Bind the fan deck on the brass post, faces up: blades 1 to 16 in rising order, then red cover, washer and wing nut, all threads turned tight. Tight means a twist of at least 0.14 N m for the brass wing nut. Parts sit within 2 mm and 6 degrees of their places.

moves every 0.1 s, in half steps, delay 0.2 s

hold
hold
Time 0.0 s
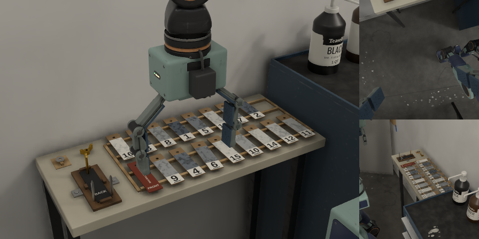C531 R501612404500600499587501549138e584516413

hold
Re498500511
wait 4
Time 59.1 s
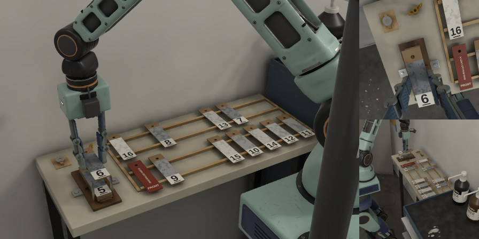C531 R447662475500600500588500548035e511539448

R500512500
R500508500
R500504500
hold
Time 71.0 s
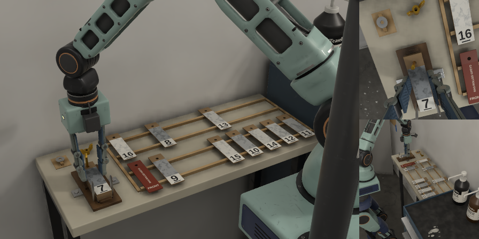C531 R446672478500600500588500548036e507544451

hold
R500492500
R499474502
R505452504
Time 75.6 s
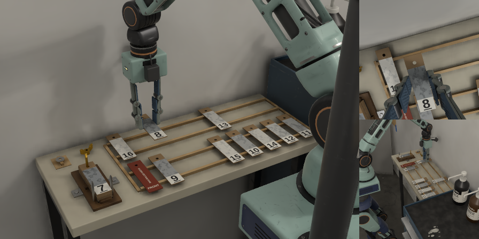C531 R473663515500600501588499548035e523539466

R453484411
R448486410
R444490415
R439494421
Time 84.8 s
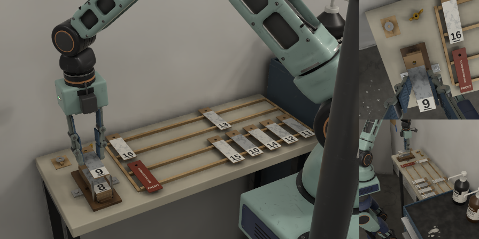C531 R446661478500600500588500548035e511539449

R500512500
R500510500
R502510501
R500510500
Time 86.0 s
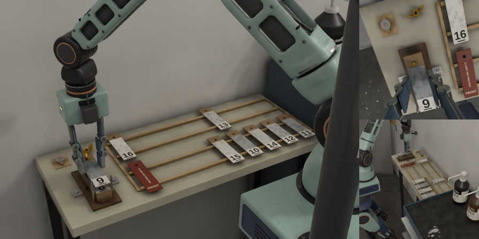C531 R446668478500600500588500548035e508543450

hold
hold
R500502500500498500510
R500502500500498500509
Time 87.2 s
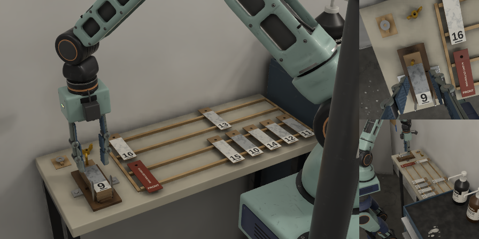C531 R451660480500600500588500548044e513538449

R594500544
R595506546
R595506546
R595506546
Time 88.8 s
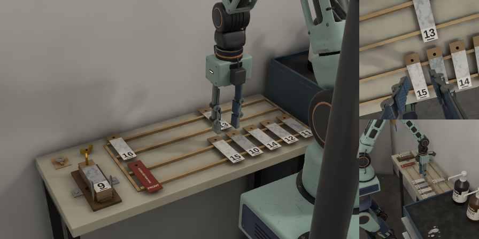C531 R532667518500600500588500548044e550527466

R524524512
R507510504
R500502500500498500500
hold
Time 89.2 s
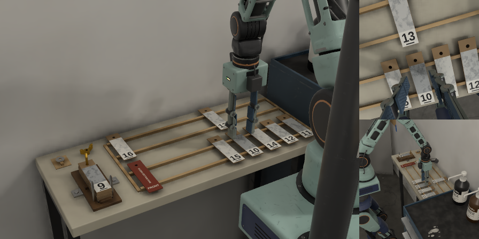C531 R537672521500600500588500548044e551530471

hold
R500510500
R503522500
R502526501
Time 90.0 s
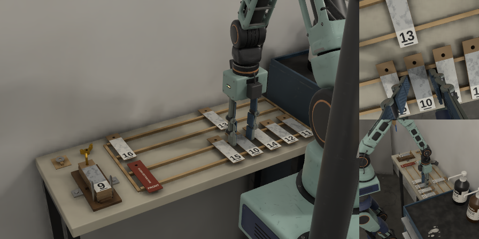C531 R537677521500600500587500549044e551533475

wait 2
R500502500
hold
R500502500
hold
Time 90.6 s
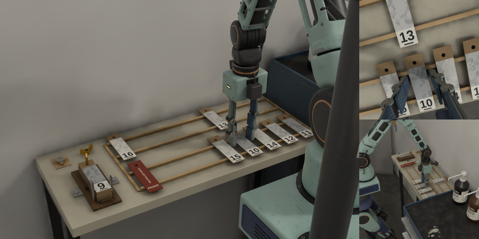C531 R537677521500600500587500549044e551533475

hold
R500500500500500500482
hold
hold
hold
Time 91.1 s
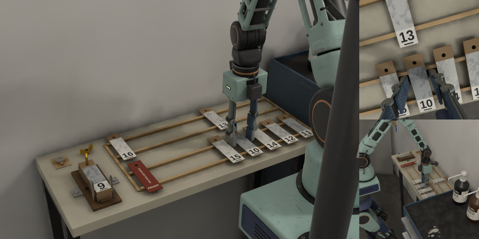C531 R537677521500600500587500549039e551533475

hold
hold
R500496500
R497482497
R490464494
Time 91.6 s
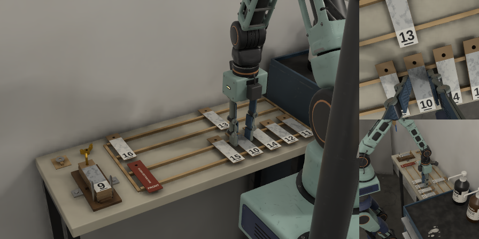C531 R537677521500600500587500549035e551533475

R468452485
R443452474
R421466463
R409480458
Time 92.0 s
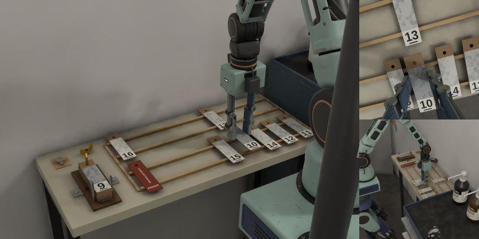C531 R532669518500600500587500549035e549528467

R408488460
R406488459500500500500
R406488456
R408488457
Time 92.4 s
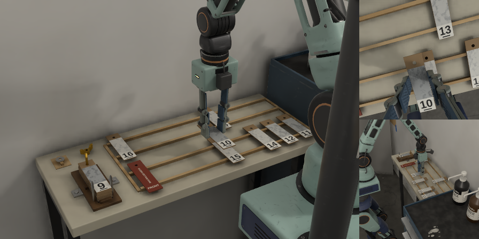C531 R512664510500600500587500549035e541527461

R408488457
R406488459499502502500
R406488456
R406490456
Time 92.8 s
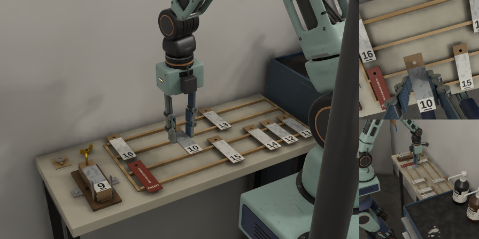C531 R492662500501600500587499549035e533528456

R408490457
R408490457
R406492456
R408494457502500501500
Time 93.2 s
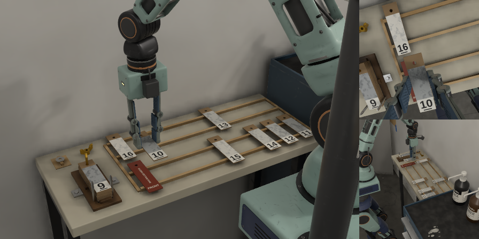C531 R472659490500600500588500548035e524531452

R413500459
R422504462
R443508471
R468510482
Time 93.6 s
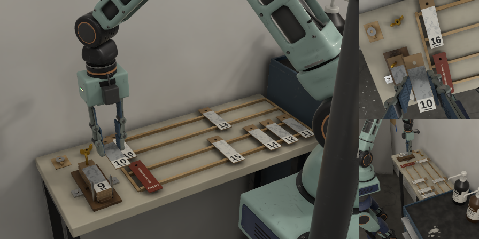C531 R452659481501600500588499548035e514537449

R485506493
hold
hold
hold
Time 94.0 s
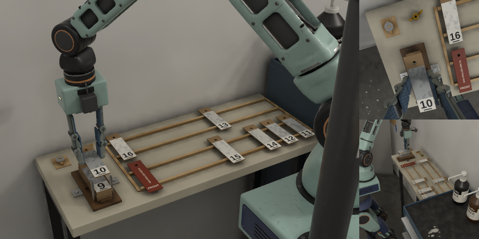C531 R446660478500600500588500548035e511539448

R500502500
R500506500
R500510500
R502510501
R502510501
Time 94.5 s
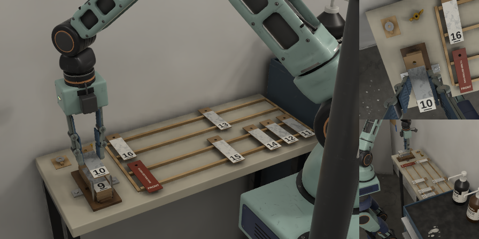C531 R446661478500600500588500548035e511540449

R500510500
R500512500
R500512500
R500512500
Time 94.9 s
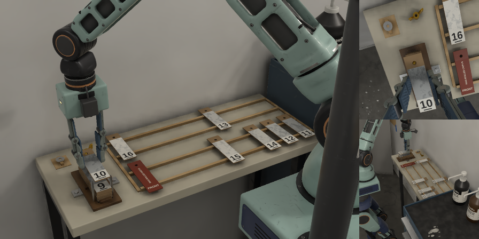C531 R446663478500600500588500548035e510540449

R500512500
R500512500
R500510500
R500510500
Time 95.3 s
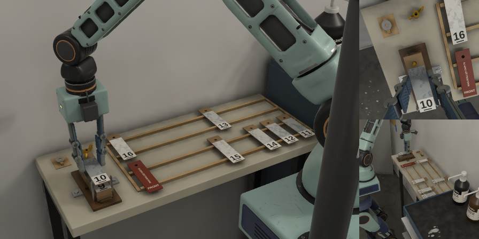C531 R446666478500600500588500548035e509542450

R500512500
R500512500
R500512500
R500510500
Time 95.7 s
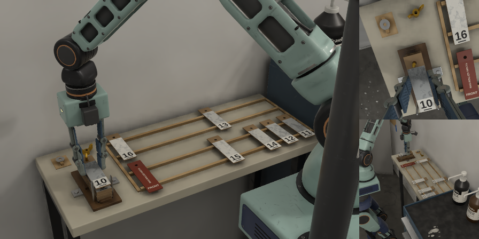C531 R446669478500600500588500548035e508543450

R500508500
hold
R500500500
hold
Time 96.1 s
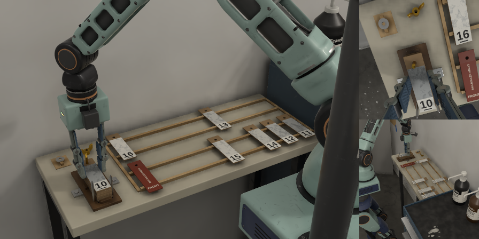C531 R446670478500600500588500548035e507543450

hold
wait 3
R500502500500500500510
R500502500500500500509
hold
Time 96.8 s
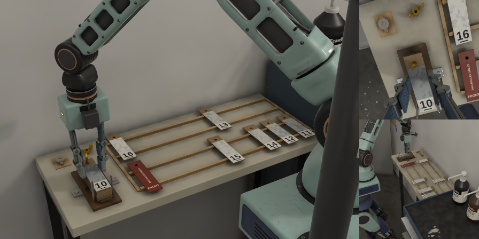C531 R446670478500600500588500548035e507543450

hold
R500498500
R500484500
R502464501
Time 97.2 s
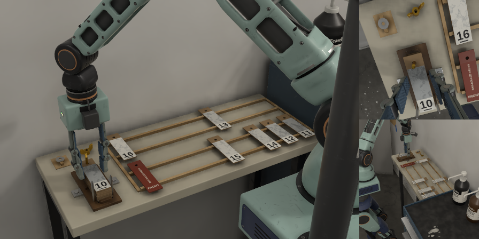C531 R446670478500600500588500548044e507543450

R522448511
R548442523
R576458537
R591486545
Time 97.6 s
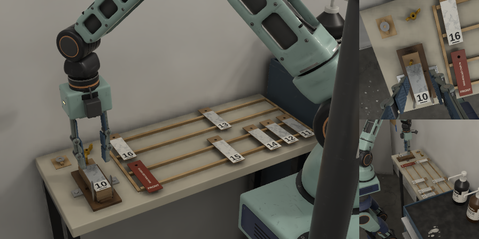C531 R451660480500600500588500548044e514537449

R596504548
R600506550
R600504550
R598504548
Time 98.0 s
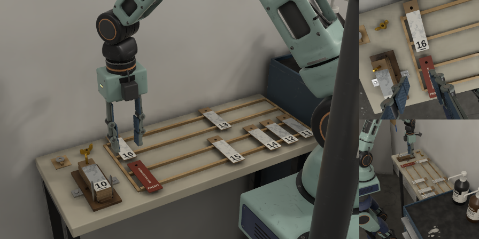C531 R474659492499600500588500548044e526530452

R600504550
R598504548
R598504548
R600504550498500499500
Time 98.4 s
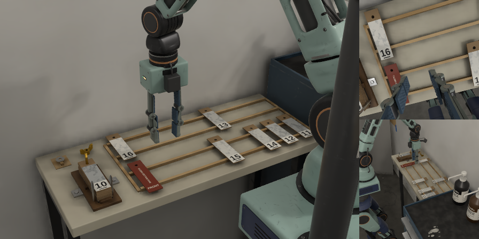C531 R496660503499600500588500548044e536527456

R600506550
R597506550
R598504548
R600504550
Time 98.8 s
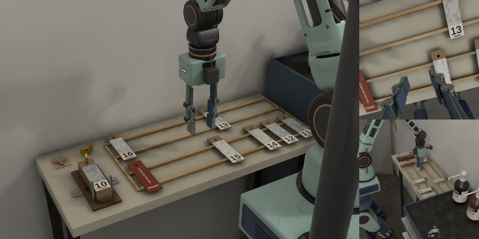C531 R515661512499600500588501548044e545526461

R600504550
R598504548
R601504548
R598504548
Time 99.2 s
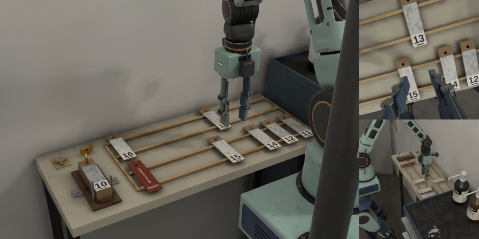C531 R537662523499600500588501548044e553527466

R599506551501498498500
R600510550
R595520546
R585532542
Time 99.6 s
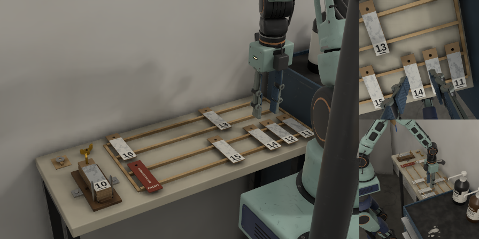C531 R559663534500600500587500549044e562530473

R566538534
R543536521
R519522511
hold
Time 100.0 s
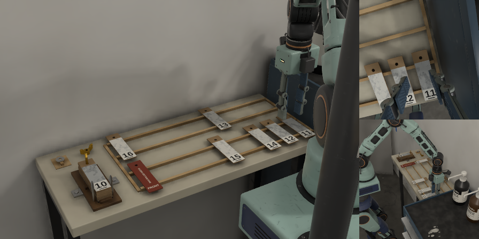C531 R574671541500600500587500549044e569536481

R500502500
hold
hold
R500506500
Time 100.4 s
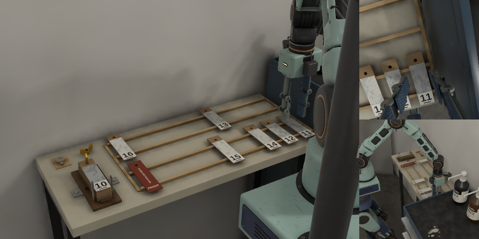C531 R574672542500600500587500549044e569537482

R502518501
R502524501
R500524503
R500514500
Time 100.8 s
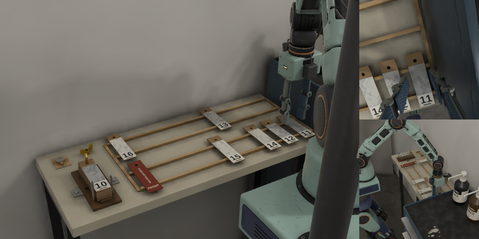C531 R574675542500600500587500549044e569539484

R500506500
hold
hold
R500500500500502500482
hold
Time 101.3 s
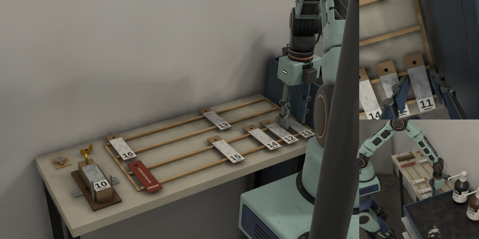C531 R574677542500600500587500549044e569540485

hold
hold
hold
hold
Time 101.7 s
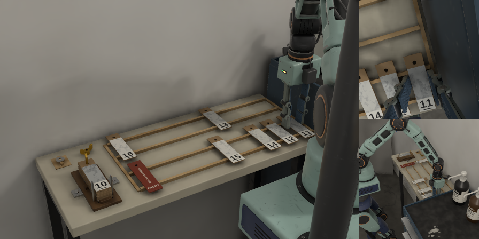C531 R574677542500600500588500548035e569540485

R498494499
R494476498
R484460491
R457452479
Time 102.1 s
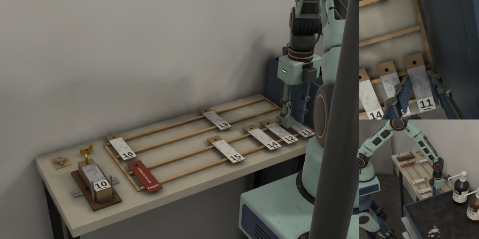C531 R574675542500600501588500548035e569538484

R431458467
R413472457
R406488453
R403492453
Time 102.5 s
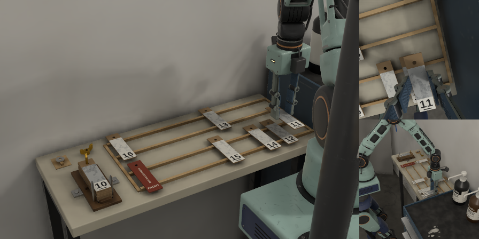C531 R560666535500600501588499548035e562531475

R403492453
R402492452
R403492453
R403492453
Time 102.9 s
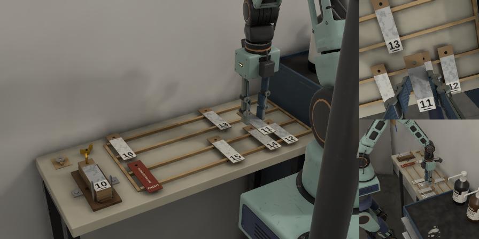C531 R539664524500600501588499548035e553528468

R403492450
R404492452
R403492453
R402492455
